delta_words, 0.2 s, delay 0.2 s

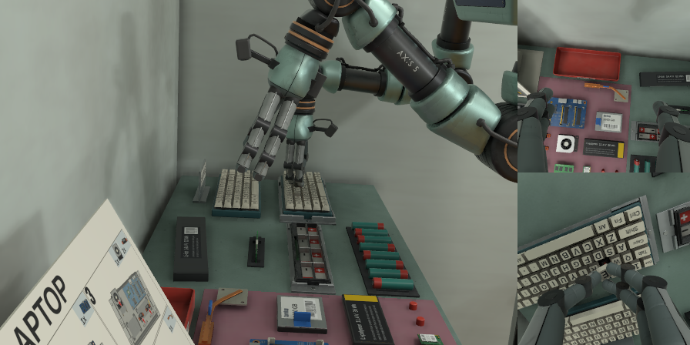R 104 384 1411, 1 100 0, -32 0 -95, 3, tips 0 -12 145, 12 12 147, -12 5 145. L 1 198 852, -41 91 -2, -3 0 100, 126, tips 0 75 145, 12 -74 147, -12 -74 147. Base. Camera 1255, 1 26 97, 100 -5 0

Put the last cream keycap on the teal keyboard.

R left 1 down 12 near 1 cw 2 close 3t500505498i500492497m500500500 L right 0 B500500500
